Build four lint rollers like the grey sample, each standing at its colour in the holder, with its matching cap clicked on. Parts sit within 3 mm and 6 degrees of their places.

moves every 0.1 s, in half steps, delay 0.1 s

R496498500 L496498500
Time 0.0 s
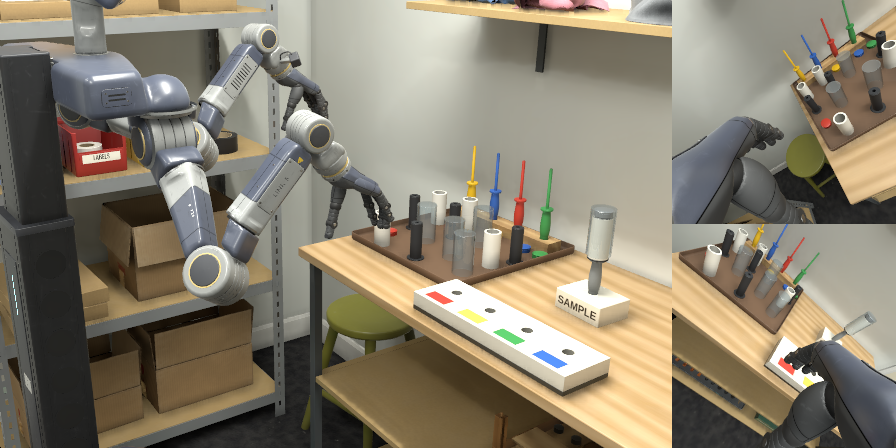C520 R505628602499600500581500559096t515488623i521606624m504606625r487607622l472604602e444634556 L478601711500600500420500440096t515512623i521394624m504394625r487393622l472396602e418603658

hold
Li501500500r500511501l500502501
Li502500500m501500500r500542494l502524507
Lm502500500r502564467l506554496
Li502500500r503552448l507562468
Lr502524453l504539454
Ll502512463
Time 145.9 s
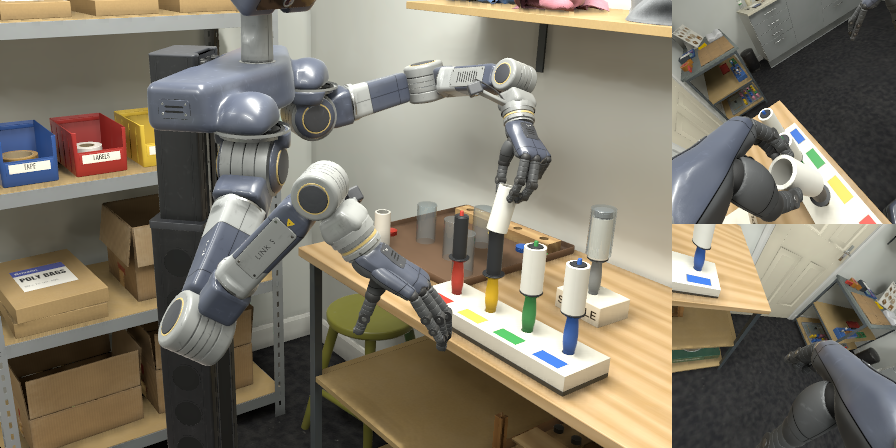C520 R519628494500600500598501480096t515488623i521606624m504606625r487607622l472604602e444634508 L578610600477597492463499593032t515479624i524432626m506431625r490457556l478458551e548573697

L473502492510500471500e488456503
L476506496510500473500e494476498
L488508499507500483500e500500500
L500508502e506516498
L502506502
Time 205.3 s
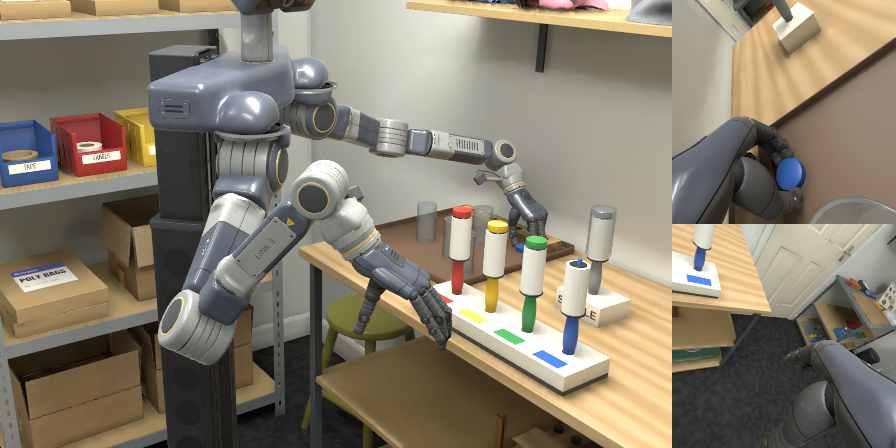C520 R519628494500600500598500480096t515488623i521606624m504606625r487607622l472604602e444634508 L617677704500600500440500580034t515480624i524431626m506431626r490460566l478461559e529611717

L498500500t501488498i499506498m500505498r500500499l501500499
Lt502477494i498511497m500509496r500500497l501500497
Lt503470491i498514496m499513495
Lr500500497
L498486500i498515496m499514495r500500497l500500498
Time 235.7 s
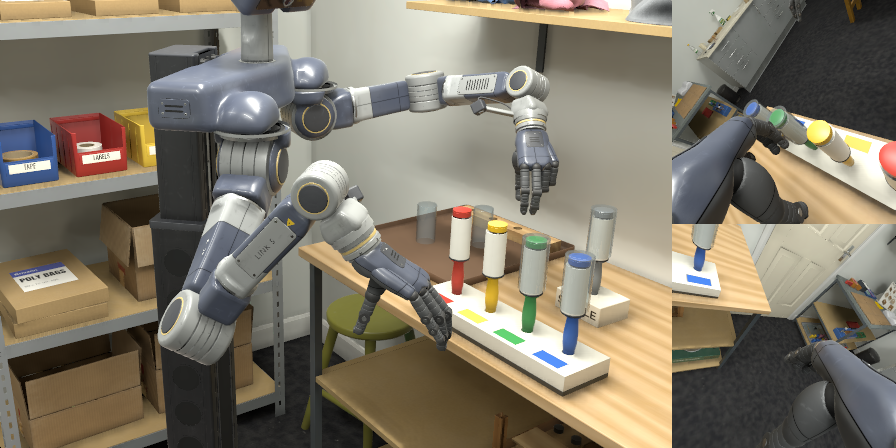C520 R519628494500600500598501480096t515488623i521606624m504606625r487607622l472604602e444634508 L589617612501600500502500600067t515495624i524413625m506412626r490459566l478461559e549579697

L501526604500496500500r500501500e461522565
L499528602500496500500e460522559
L499528602502496500500e458524553
L501526604502496500500e454520551
L501528604500496500500e457524543
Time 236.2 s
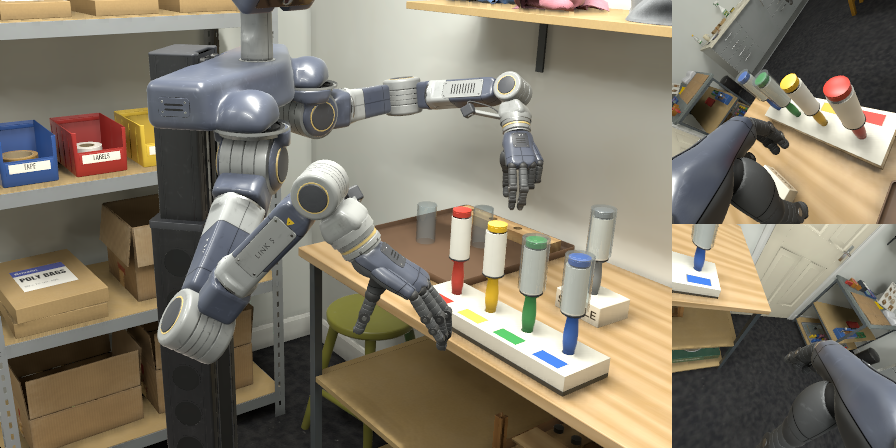C520 R519628494500600500598501480096t515488623i521606624m504606625r487607622l472604602e444634508 L590625640501600500497500600067t515495624i524413625m506412626r490460566l479461560e537585716

L501526602500496502500e459520537
L501526602500496500500e460514533
L499526602500496500500
L499526602502496500500
L501526602502496500500e471514518
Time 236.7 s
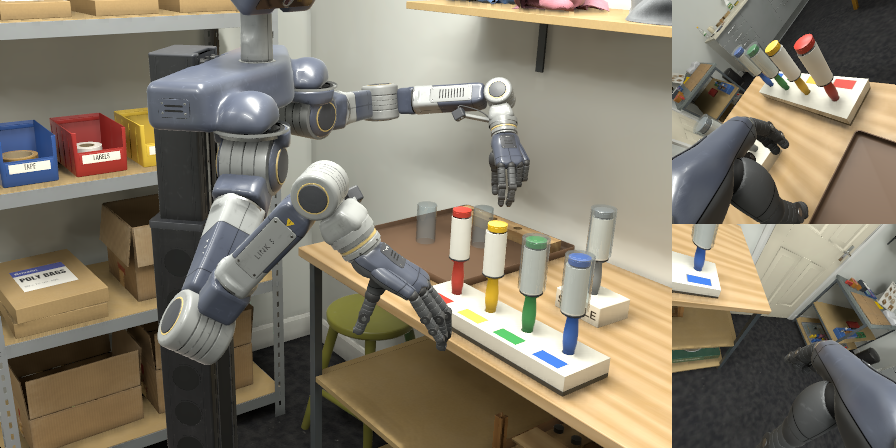C520 R519628494500600500598500480096t515488623i521606624m504606625r487607622l472604602e444634508 L590632669500600499493501600067t515495624i524413625m506412626r490460566l479461560e524591727

L501528602500496500500e473510516
L501528602500496500500e481510511
L499526602502496502500e484510507
L499524600502496500500e494506504
L501526594e498500502
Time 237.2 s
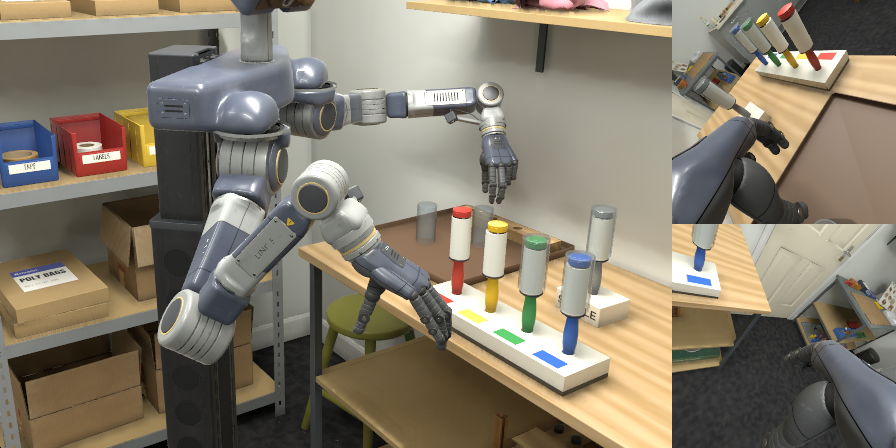C520 R519628494500600500598500480096t515488623i521606624m504606625r487607622l472604602e444634508 L591640698500600500490500599067t515495624i524413625m506412626r490460566l479461560e517594731

L501532576502498500500
L500534554
L498530530
L499524512
L498514502
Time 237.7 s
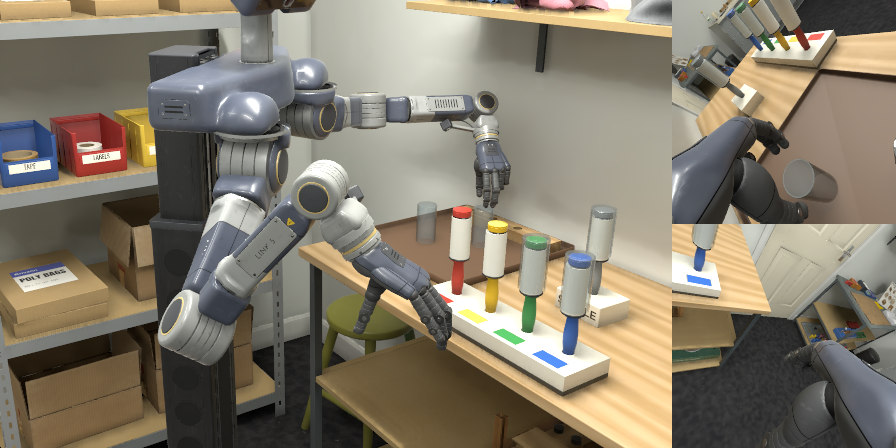C520 R519628494500600500598500480096t515488623i521606624m504606625r487607622l472604602e444634507 L591649713500600500488500599067t515495624i524413625m506412626r490460566l479461560e517597731

hold
hold
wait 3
L498498496
hold
hold
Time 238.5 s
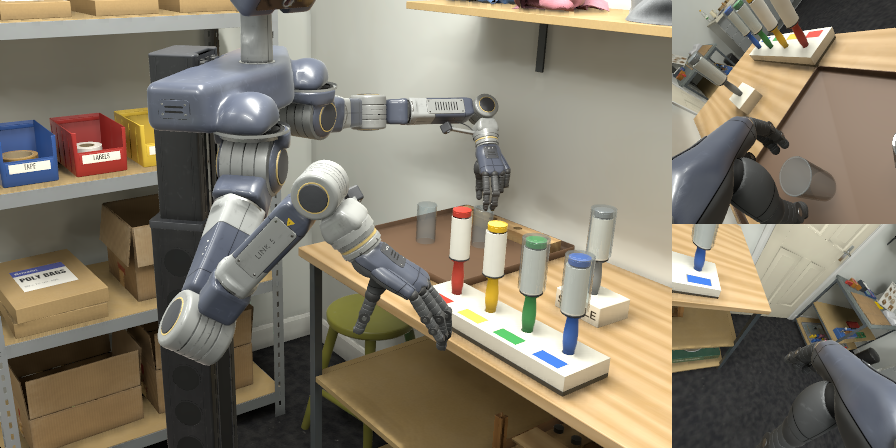C520 R519628494500600500598501480096t515488623i521606624m504606625r487607622l472604602e444634507 L591650713500600500488500599067t515495624i524413625m506412626r490460566l479461560e517598731

hold
L500510500t500495500i500505500m500505500
L500524500
L498534498i500505500m500505500
L498538500t500496500i500505500m500505500
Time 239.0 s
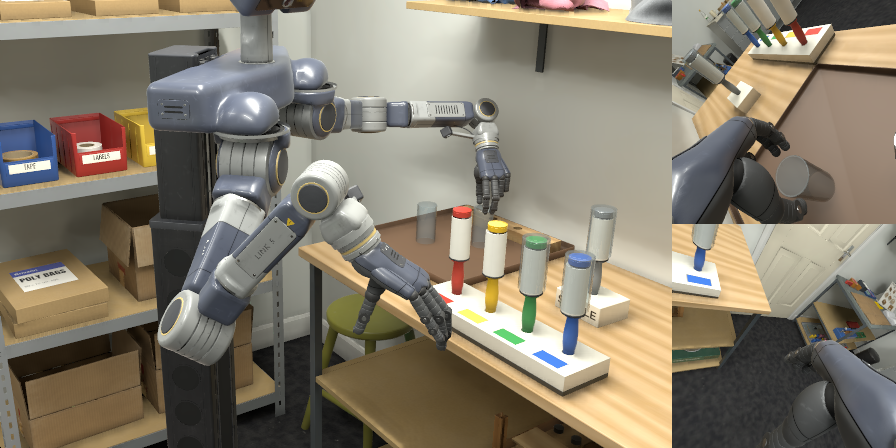C520 R519628494500600500598500480096t515488623i521606624m504606625r487607622l472604602e444634507 L591654713500600500489500599059t515491624i523417625m506416626r490460566l479461560e517599730

L498534500t500496500i500505500m500505500e504512494
L498526500t500496500i500505500m500506500e504506496
L498518500t500496500i500505500m500506500
L498510498t500496500i500505500m500506500
Lt500496500i500505500m500502500
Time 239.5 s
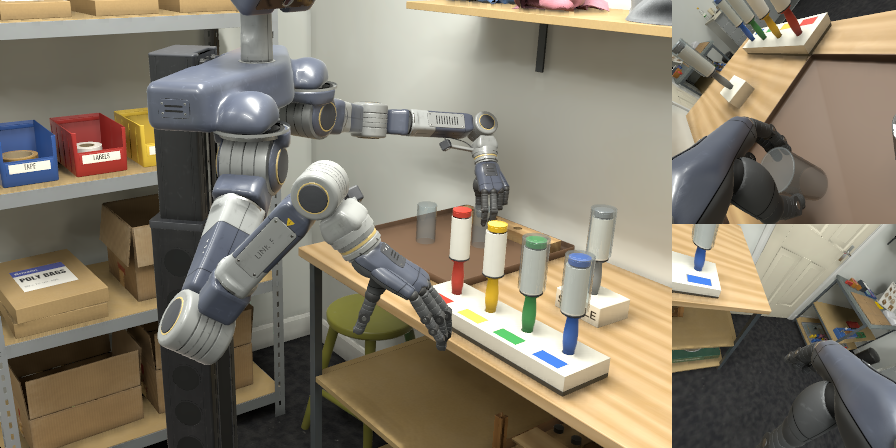C520 R519628494500600500598501480096t515488623i521606624m504606625r487607622l472604602e444634508 L591662713500600500488500599047t515486624i524424625m506424626r490460566l479461560e517603729

L498500500t500497500i500501500m500502499
Lt500490499i500503500m500504499r500499498l500500498
Lt501483498i499506499m500508498r500500497
L498496500t501482497i499508499m500509498r500500497l501500497
L498480498t501481496i499509498m500510497r500500497
L498458494t501482497i499510498m500511497r500500497l501500497
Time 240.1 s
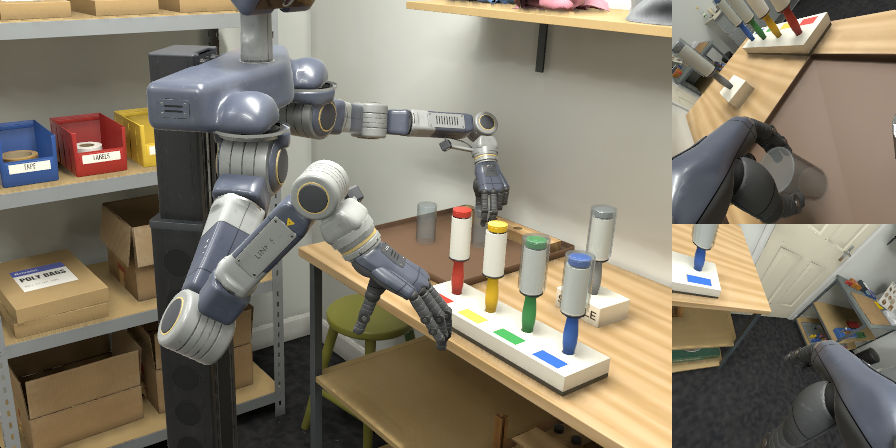C520 R519628494500600500598501480096t515488623i521606624m504606625r487607622l472604602e444634508 L591661713500600500488500599044t515484624i524425626m506425625r490460563l479461557e517603729

L494438474r500500497
L490428449r500500497l500500498e487472513
L487436427r500500497l500500498e489476511
L484446413e494484506
L483450409t501481497m500510498r500499498l500499498e496482504
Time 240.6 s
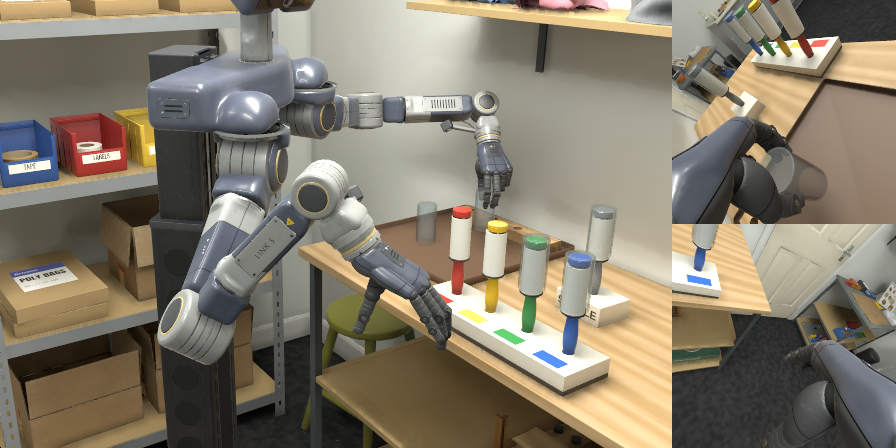C520 R519628494500600500598500480096t515488623i521606624m504606625r487607622l472604602e444634508 L589644698500600501489499599044t515485624i524426625m506425625r491460559l479461553e514596732

L485450409e506482500
L485452409e510478497
L485452409m500510497r499499499l500499499e514476495
L483452409e521476490
L483450407e527476486
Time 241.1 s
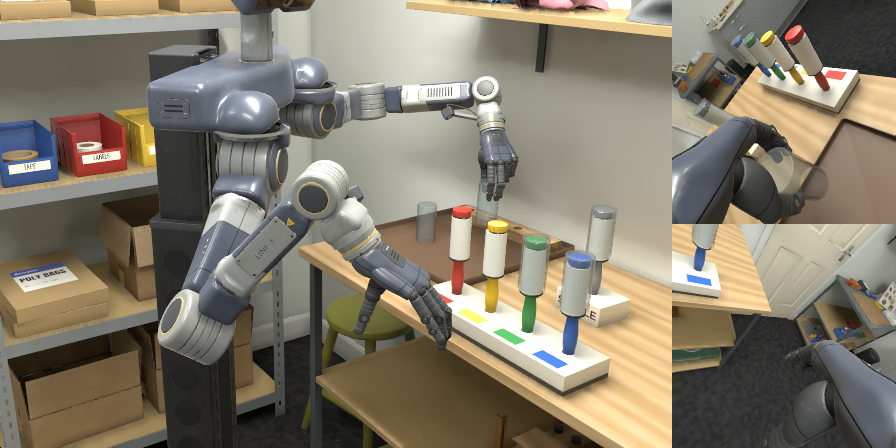C520 R519628494500600500598501480096t515488623i521606624m504606625r487607622l472604602e444634508 L586632675500600501488499599044t515485624i524426625m506425626r490459557l479459552e516591732

L485450409r500499499l500499499e529474484
L485452409e534474477
L483452409e538470473
L483450409e540466469
L485450409e540462465
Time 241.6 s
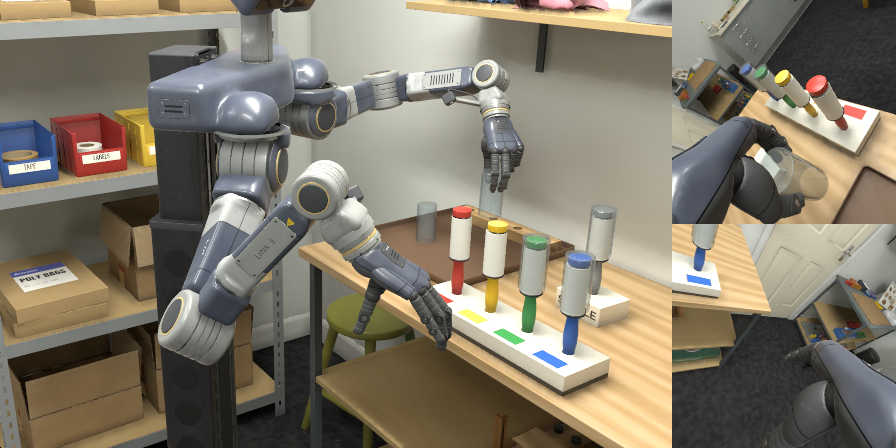C520 R519628494500600500598501480096t515488623i521606624m504606625r487607622l472604602e444634508 L582618649500600501488499599044t515485624i524426625m506426626r490458556l478458551e525583726

L483452409e541462459
L483452409e541464455
L485452409e544478449
L485454409e548488440
L483454409e543478435
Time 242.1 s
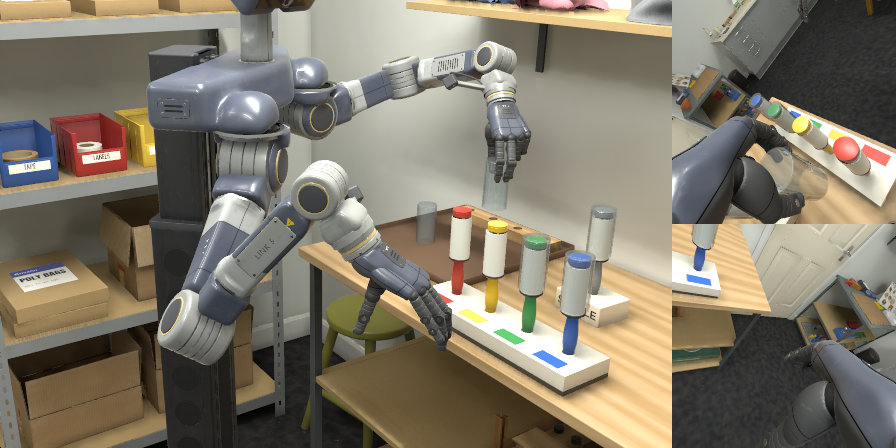C520 R519628494500600500598500480096t515488623i521606624m504606625r487607622l472604602e444634508 L578605623500600501489499599044t515485624i524426625m506426626r490458556l478458551e537573714

L484456411e535470435
L484464415e529468436
L487488431e522482448
L490514451e516496465
L494524474e511512483
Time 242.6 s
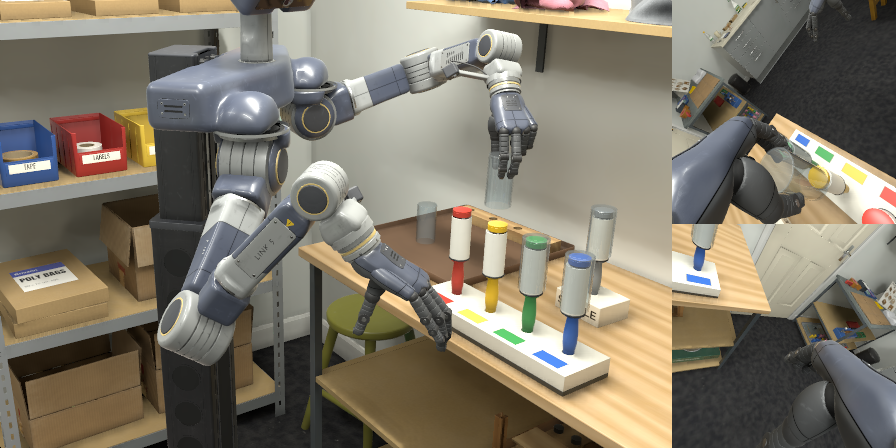C520 R519628494500600501598500480096t515488623i521606624m504606625r487607622l472604602e444634508 L575598600500600501489499599044t515485624i524426625m506426626r490458556l478458551e547566697

L498524494e506514496
L498514502
hold
hold
hold
hold
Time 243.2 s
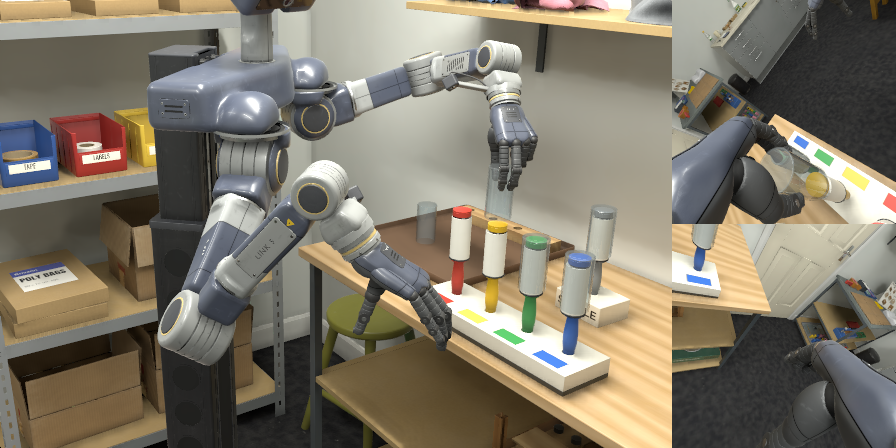C520 R519628494500600500598500480096t515488623i521606624m504606625r487607622l472604602e444634508 L575602598500600500488500599044t515485624i524426625m506426626r490458556l478458551e548568695

hold
L498500506
hold
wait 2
L496506502
L496512502502500502500
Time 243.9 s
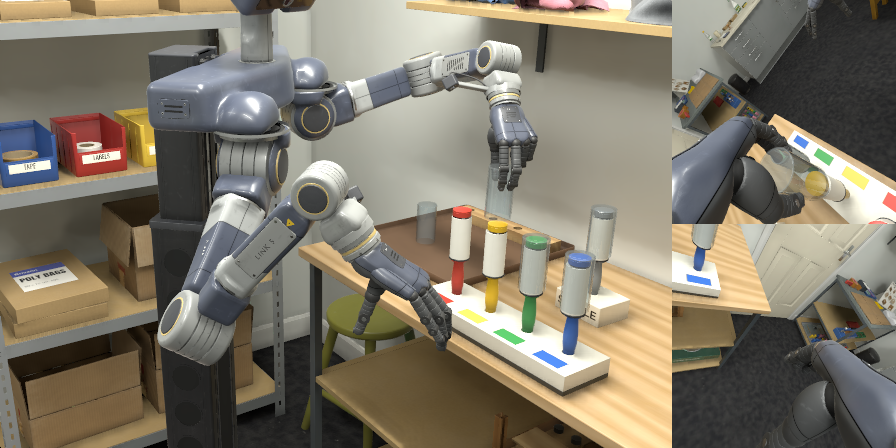C520 R519628494500600500598500480096t515488623i521606624m504606625r487607622l472604602e444634508 L575603598500600500488500599044t515485624i524426625m506426626r490458556l478458551e548569695

L496516502
L498518500
L498530502
L498544502
L498560502e502526506
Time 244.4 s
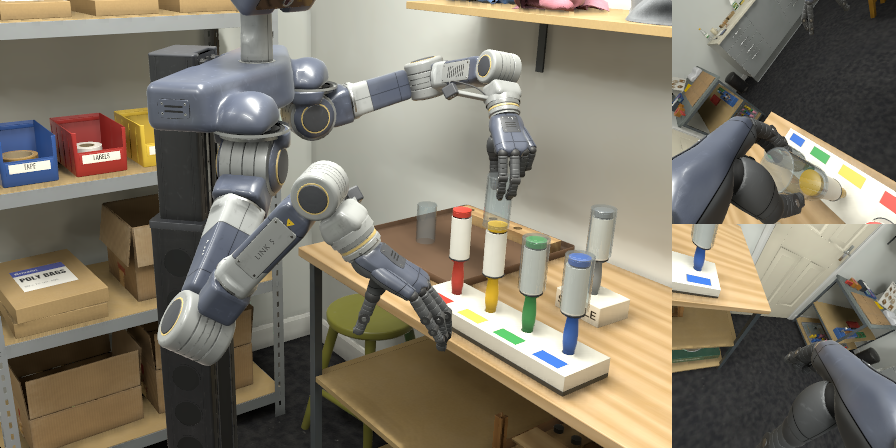C520 R519628494500600501598500480096t515488623i521606624m504606625r487607622l472604602e444634508 L574609598499600502488498599044t515485624i524426625m506426626r490458556l478458551e549573696

L498572502e501532510
L498568504e502532504
L498560502e502528502
L498544502
L498528502
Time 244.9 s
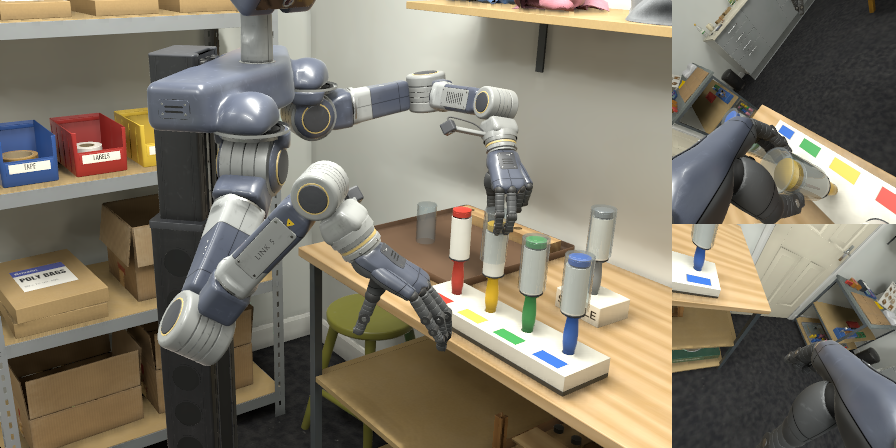C520 R519628494500600501598501480096t515488623i521606624m504606625r487607622l472604602e444634508 L574627598499600502489498599044t515485624i524426625m506426626r490458556l478458551e549580697

L498512502
hold
hold
L498500502t501486498i499507499m500507498r500499500
Lt500495500i500502500m500502500
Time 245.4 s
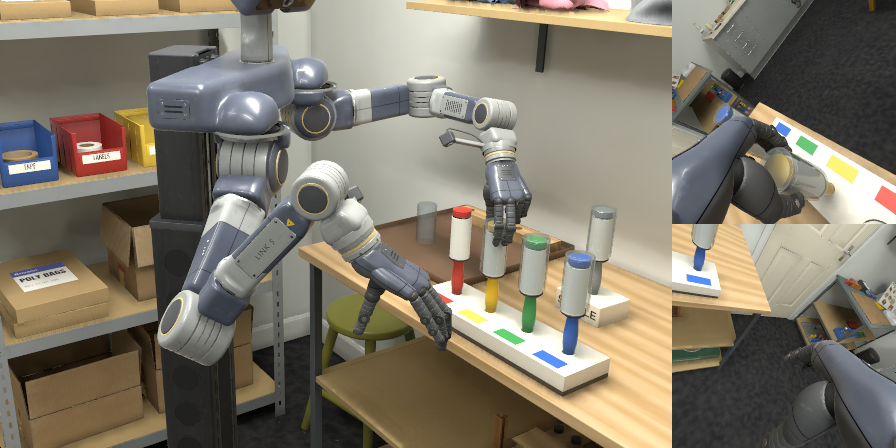C520 R519628494500600500598500480096t515488623i521606624m504606625r487607622l472604602e444634508 L574630598499600501488499599044t515485624i524426625m506426626r490458556l478458551e549581697

Lt500501500i500499500m500499500r500501500
Lt500502500i500498500m500498500r500501500
L498496504t500503500i500497500m500497500
L498490504t500504500i500496500m500496500
L498476502t500509500i500489500m500488500r500500503l500502504
L498460504t500506500m500490500r500501504l500501503
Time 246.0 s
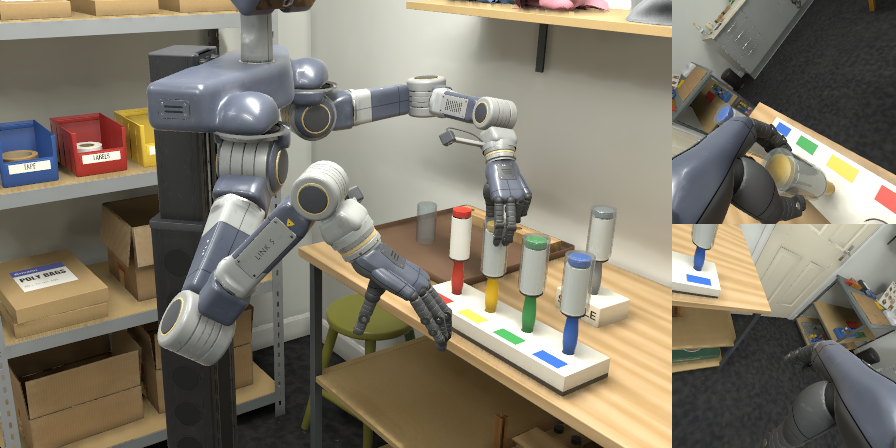C520 R519628494500600501598501480096t515488623i521606624m504606625r487607622l472604602e444634508 L574629598499600501489499599051t515488625i524422625m506422626r490458556l478458551e549581697

L495436516r500501508l501502506e493468509
L493420537l500501503e484460523
L489438567500504500500l500500503e473482546
L485466593500508500500r500500502l500500502e461504567
L484490605498508500500e451520576
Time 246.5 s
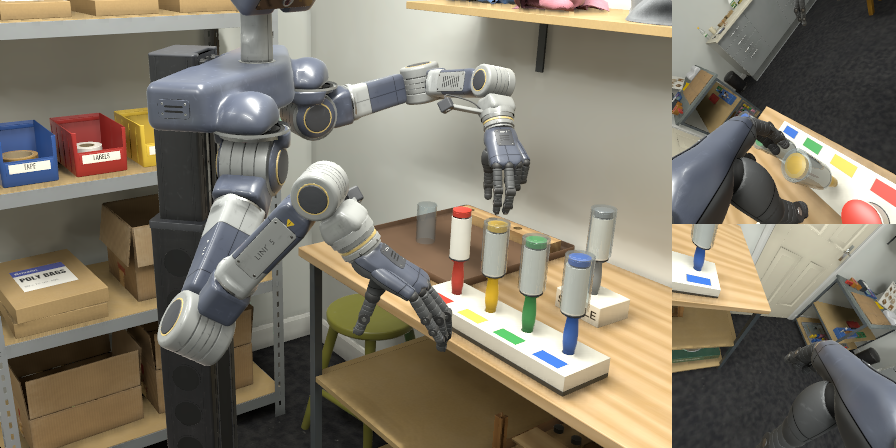C520 R519628494500600501598501480096t515488623i521606624m504606625r487607622l472604602e444634508 L573614606500600501489499599067t515494625i524413625m506412626r490460564l478460557e545574703

L484506607500508500500r500500501e447526572
L484518607500508502500l500500501e445534566
L481524604500510502500e440540562
L483530601500510500500e438538555
L483532601500510500500l501501501e437536547
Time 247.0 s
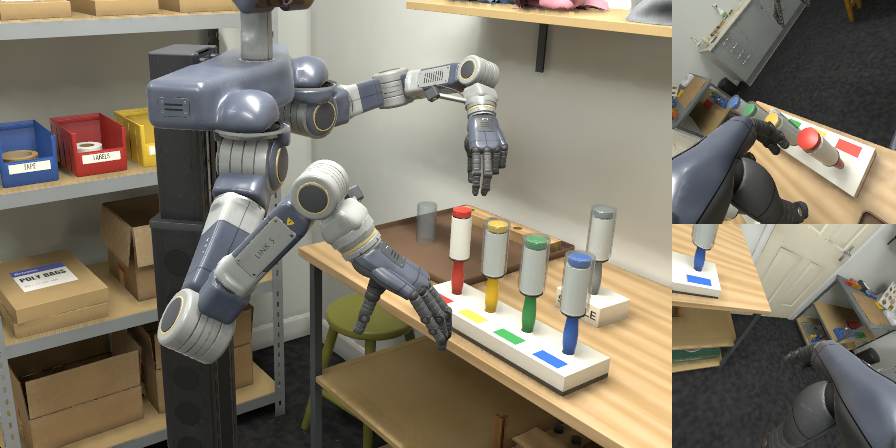C520 R519628494500600500598501480096t515488623i521606624m504606625r487607622l472604602e444634508 L569615635500600500497500600067t515494625i524413625m506412626r490460566l478460559e529582723

L483532601500510502500e435536543
L483534601502510500500e440534532
L483534601502510500500e440530528
L485534601500508500500e443526522
L483534599500508502500e447524518
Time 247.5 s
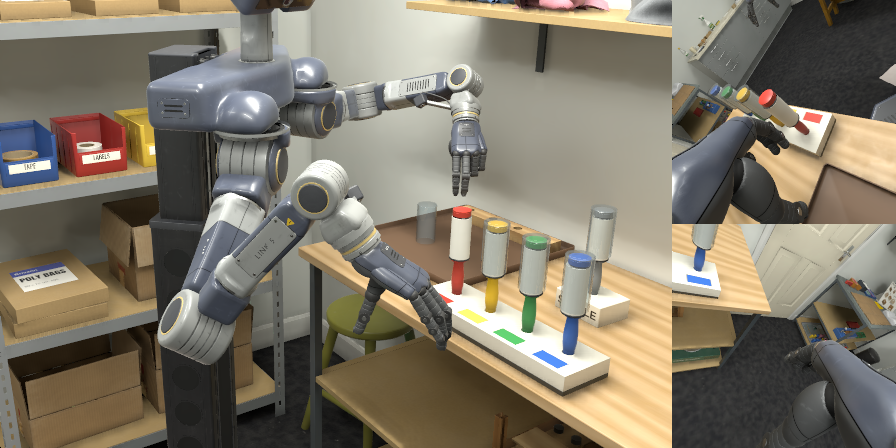C520 R519628494500600500598500480096t515488623i521606624m504606625r487607622l472604602e444634508 L565625663501600500507500600067t515494625i524413625m506412626r490460566l479461560e511592734

L483534599502510502500e453520513
L485534599502510500500e455516511
L485534599500508500500e462516507
L483534599500508500500e464510507
L483534599502508500500e472508504
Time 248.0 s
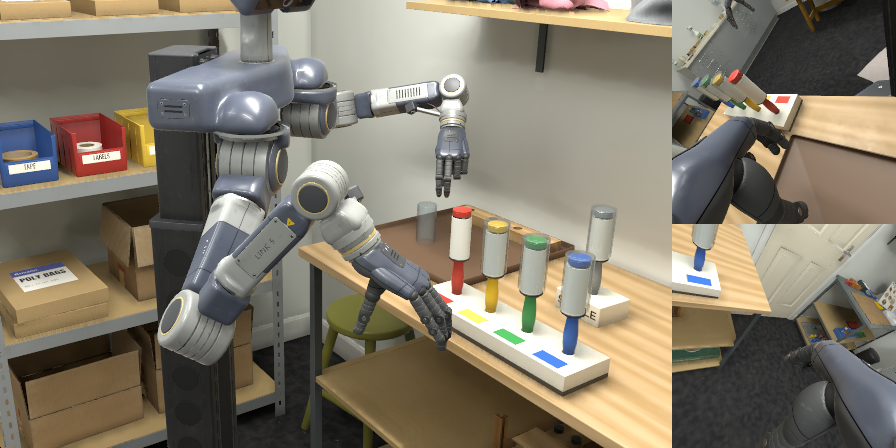C520 R519628494500600500598501480096t515488623i521606624m504606625r487607622l472604602e444634508 L561634691500600499515501599067t515494625i524413625m506412626r490460566l479461560e497598738

L485532597502508500500e480508501
L487534593502508500500e488504501
L487538575502506500500e492504501
L490538553e496506500
L494532529500502500500
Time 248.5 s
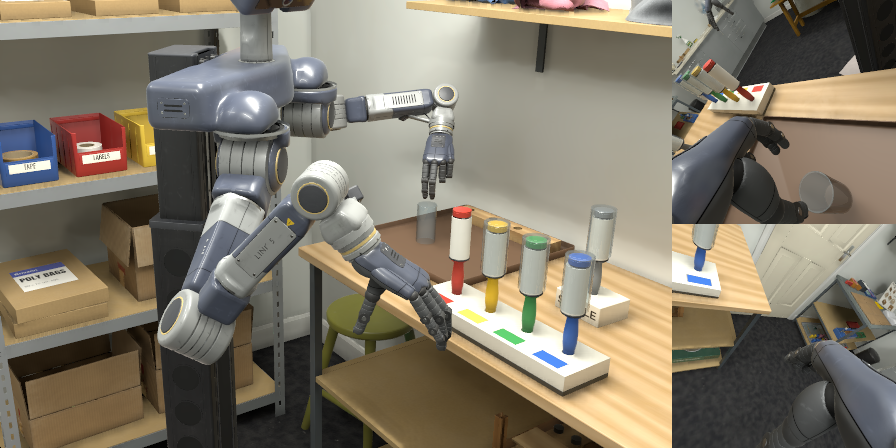C520 R519628494500600500598500480096t515488623i521606624m504606625r487607622l472604602e444634508 L557644716500600499522500598067t515494625i524413625m506412626r490460566l479461560e491601739

L497524510
L498514502502500500500
hold
hold
hold
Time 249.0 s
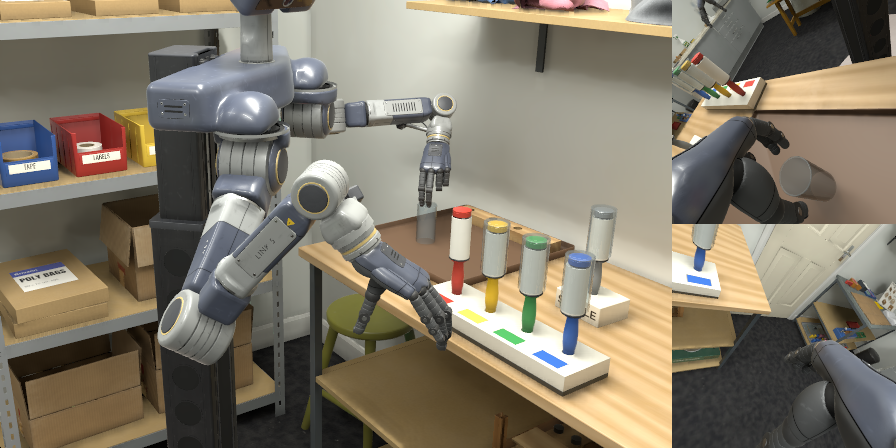C520 R519628494500600500598501480096t515488623i521606624m504606625r487607622l472604602e444634507 L556650720500600500523500597067t515494625i524413625m506412626r490460566l479461560e491603738

hold
hold
L498498496
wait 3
L500510500t500496500i500505500m500505500
L500524500
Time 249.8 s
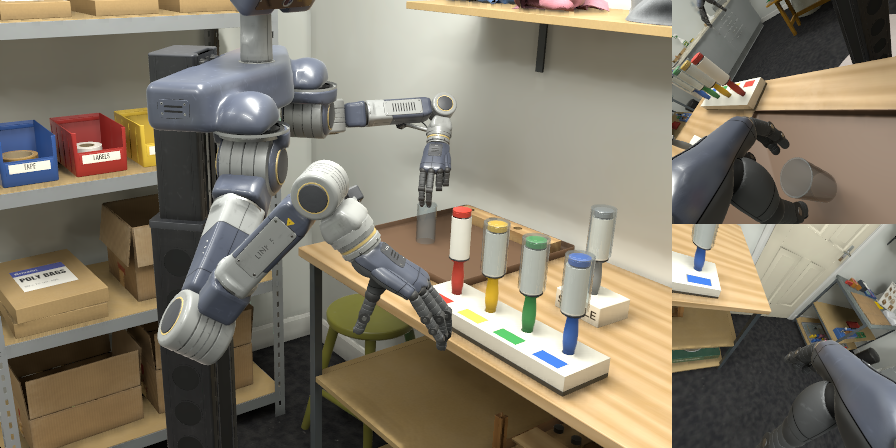C520 R519628494500600500598500480096t515488623i521606624m504606625r487607622l472604602e444634507 L556650720500600500523500597067t515494625i524413625m506412626r490460566l479461560e491603738

L498534500t500496500i500505500m500505500
L498538500t500496500i500505500m500506500
L498534500t500496500i500505500
L498526500t500496500i500505500m500506500e502506498
L498518500t500496500i500505500m500506499
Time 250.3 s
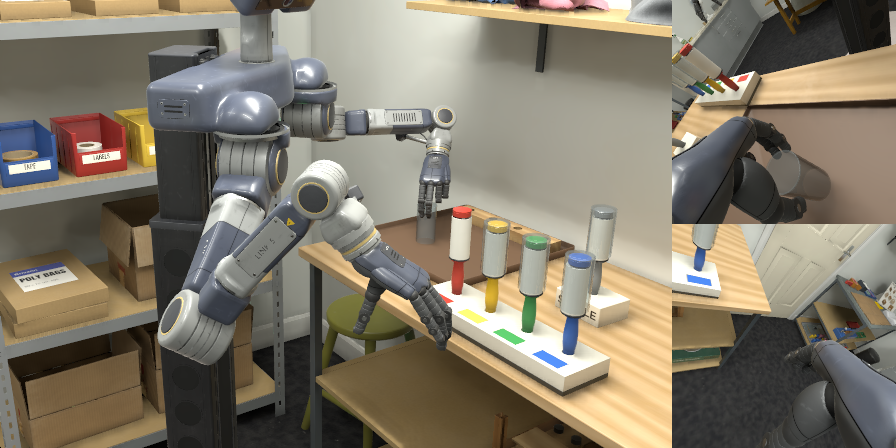C520 R519628494500600500598501480096t515488623i521606624m504606625r487607622l472604602e444634507 L556659720500600500523500597053t515489625i524421625m506420626r490460566l479461560e491607737

L498508500t500496500i500505500m500506499
L498502500t500496500i500505500m500503500
Lt500497500i500501500m500501500
Lt501490499i499503499m500504499r500500498l500499498
Lt501483498i499506499m500507498r500500497l500500497
L498498500t501482497i499508498m500508497
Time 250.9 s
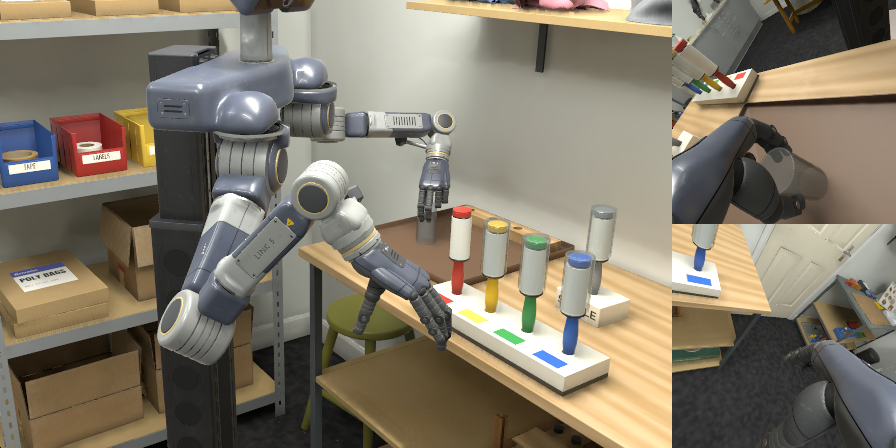C520 R519628494500600500598500480096t515488623i521606624m504606625r487607622l472604602e444634508 L556662720500600500523500597045t515486625i524425625m506425625r490460565l479461559e491608737

L498480498t501481497i499510499m500510498r500500497l501500497
L498458494r500500497
L500438474m500510498l501499498
L501428452r500500497l500500498e500474506
L501432430e506474506
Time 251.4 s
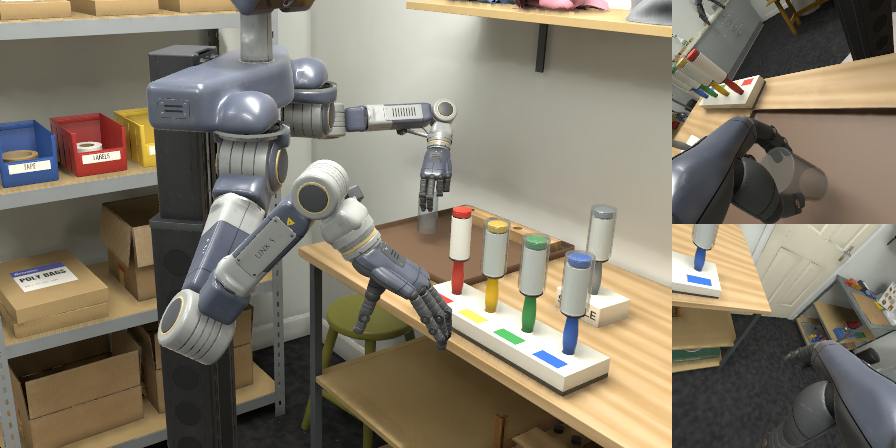C520 R519628494500600500598501480096t515488623i521606624m504606625r487607622l472604602e444634508 L556652716500600500523500597044t515485625i524426626m506426626r491460561l479460555e491605738

L502440416i499509498r500500497l500500498e512480503
L502444412e518484501
L502446412e526484498
L502446412r499499499l500499499e534484496
L502446412e536480495
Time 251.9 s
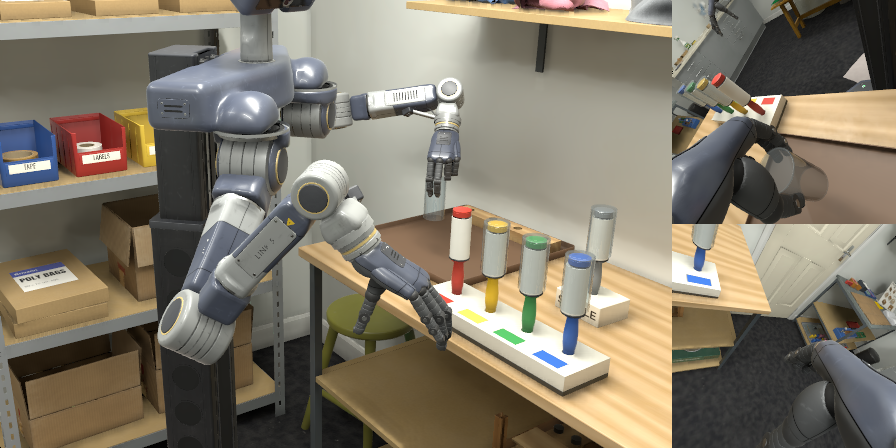C520 R519628494500600500598501480096t515488623i521606624m504606625r487607622l472604602e444634508 L557635693500600501523499597044t515485625i524426626m506426626r491460558l479460552e495599738

L502446412e542476493
L502446412r500499499l500499499e549472488
L502446412e551468486
L502444412e555468482
L502444412r500498499e558464476
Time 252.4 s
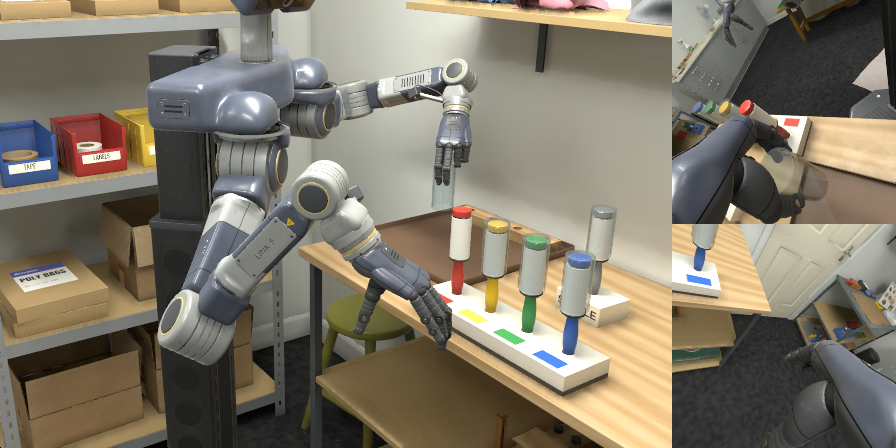C520 R519628494500600500598500480096t515488623i521606624m504606625r487607622l472604602e444634508 L559620668500600501523499597044t515485625i524426626m506426626r490458556l478459551e507591736

L502446412e560462472
L502448412e560460466
L502448412e561462460
L502446412e559458454
L502446412
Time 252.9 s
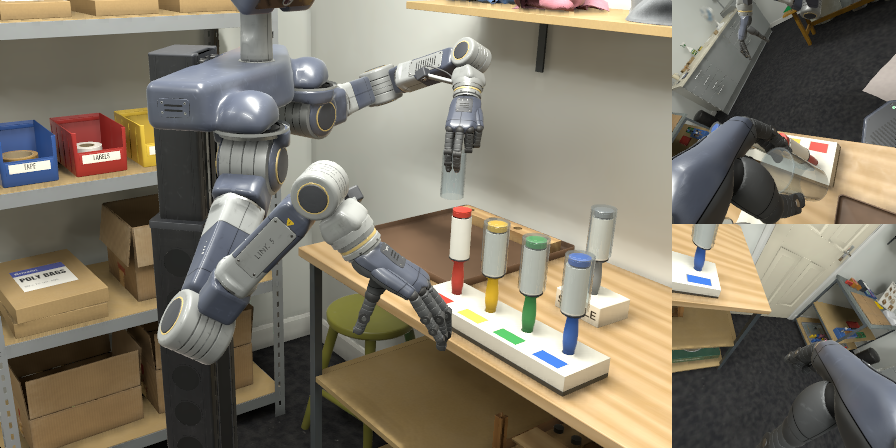C520 R519628494500600500598500480096t515488623i521606624m504606625r487607622l472604602e444634508 L560604641500600500523499597044t515485625i524426626m506426626r490457556l478459551e527578724

L502452412e566482435
L502460416
L501490434
L499518454
L498530478
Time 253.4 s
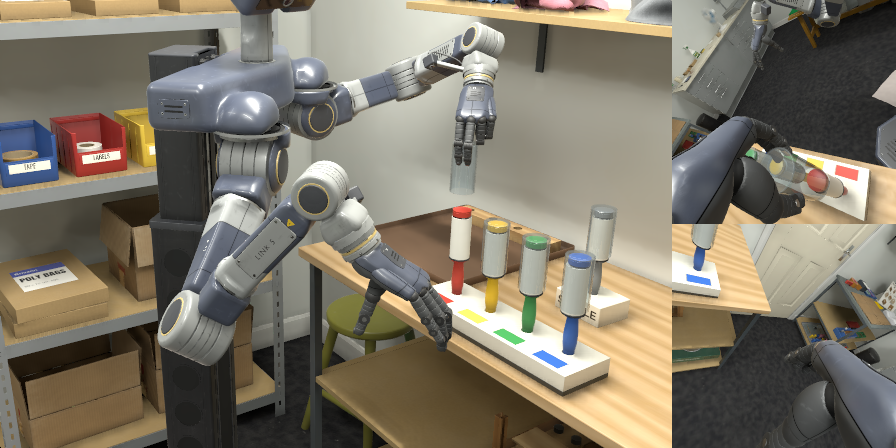C520 R519628494500600500598501480096t515488623i521606624m504606625r487607622l472604602e444634508 L561598621500600501523499597044t515485625i524426626m506426626r490457556l478459551e539574711

L498526496
L498514502
hold
hold
hold
hold
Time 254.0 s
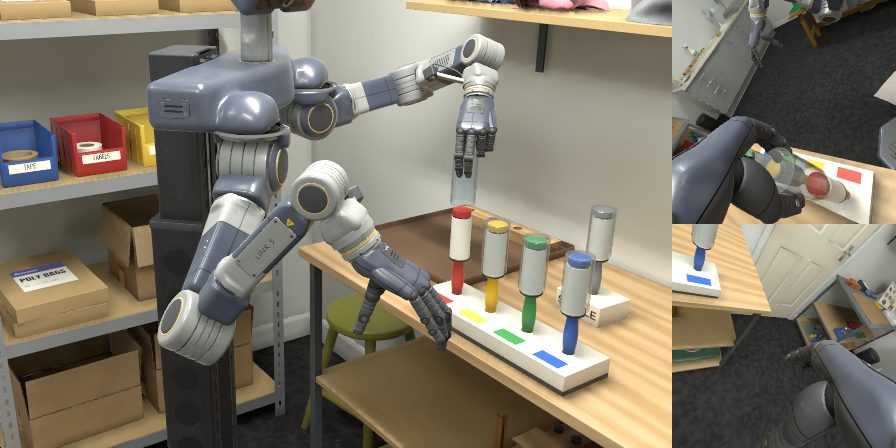C520 R519628494500600500598500480096t515488623i521606624m504606625r487607622l472604602e444634508 L561602619500600500523500597044t515485625i524426626m506426626r490457556l478459551e541577710

hold
L498500504
hold
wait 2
L498506500e498498502
L498512498498500500500
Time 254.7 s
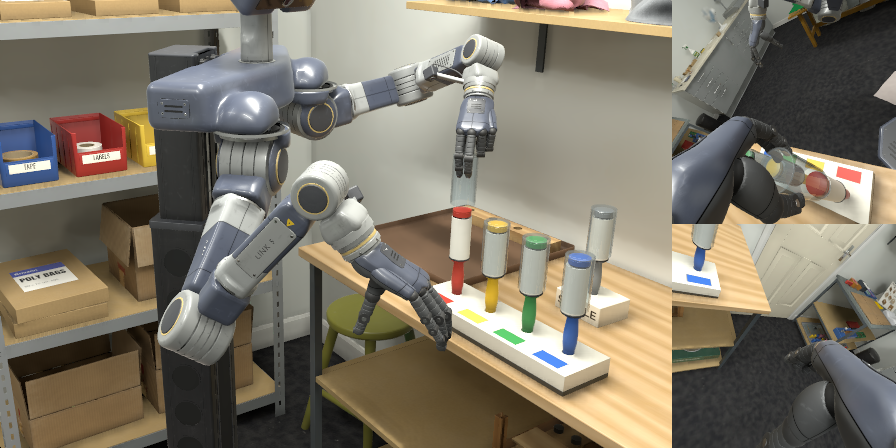C520 R519628494500600500598500480096t515488623i521606624m504606625r487607622l472604602e444634508 L561603619500600500523500597044t515485625i524426626m506426626r490457556l478459551e541577710

L498514500
L498518502
L498530502
L498544502
L498562502e495528510
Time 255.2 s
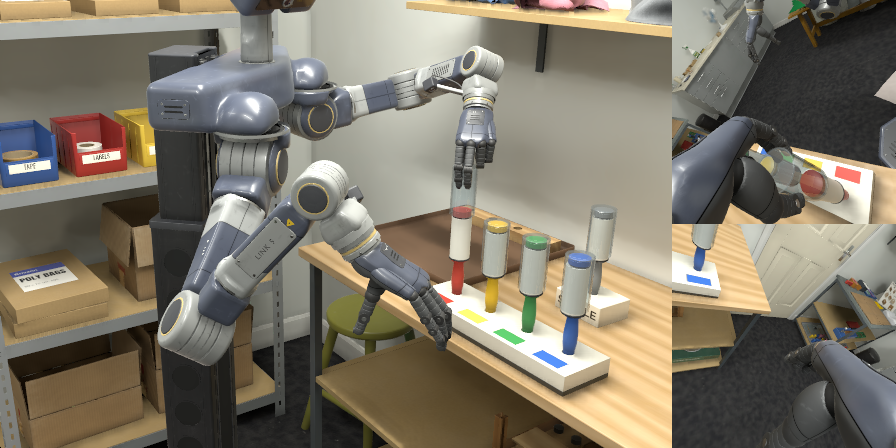C520 R519628494500600500598500480096t515488623i521606624m504606625r487607622l472604602e444634508 L561609619500600499523501597044t515485625i524426626m506426626r490457556l478459551e540580711

L498572502
L496568500
L498558500
L498544502500500498500
L498528502e496508504
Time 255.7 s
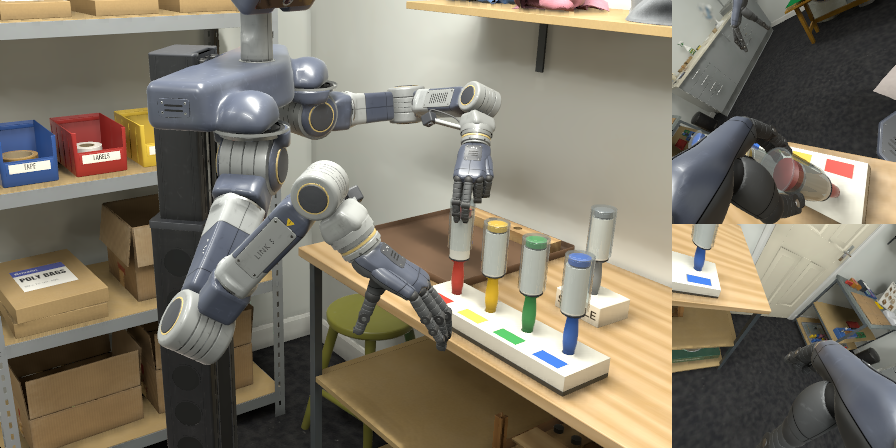C520 R519628494500600500598501480096t515488623i521606624m504606625r487607622l472604602e444634508 L561627619500600499523501597044t515485625i524426626m506426626r490457556l478459551e539589713

L498514502e498502502
hold
hold
hold
Lt500486498i500507499m500507498
L498500502t500495500i500502500m500503500
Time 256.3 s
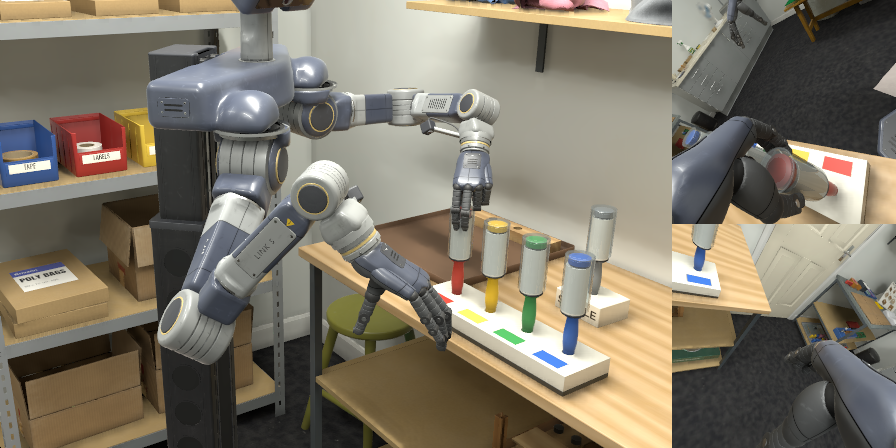C520 R519628494500600500598501480096t515488623i521606624m504606625r487607622l472604602e444634508 L561630619501600499523501597044t515485625i524426626m506426626r490457556l478459551e539591713

Lt500501500i500499500m500499500
Lt500502500i499498500m500498500
L498496500t500503500i500496500m500496500
L498492500t500504500i500496500m500496500
L498478502t500510500i500487500m500487500r500502504l500500503
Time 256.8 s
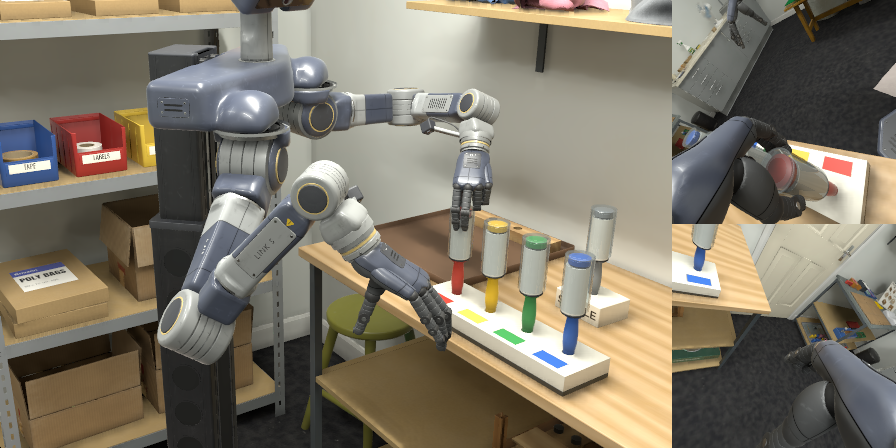C520 R519628494500600500598500480096t515488623i521606624m504606625r487607622l472604602e444634508 L561630619501600499523500597050t515488625i524423626m506422626r490457556l478459551e539591713

L496462500t500516500i500481500m500481500l500501503
L487442487t500512499m500484499r500502507l501502506e511464489
L474430470t500507499r500500504l500501504e517452479
L454442449r500500504l500500503e522460470
L441462434l500500502e527462456
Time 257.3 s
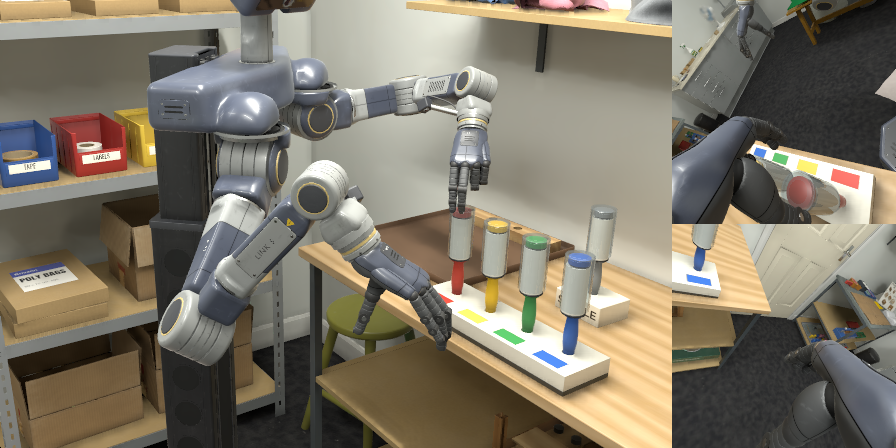C520 R519628494500600501598500480096t515488623i521606624m504606625r487607622l472604602e444634507 L555615612501600499523500597085t515503624i524404626m507403625r490459563l478460557e542582709

L439472428r500500502e528464450
L439478432e526468446
L448480442r500501501l500500501e521470452
L459486455r500501501e515476459
L470492470
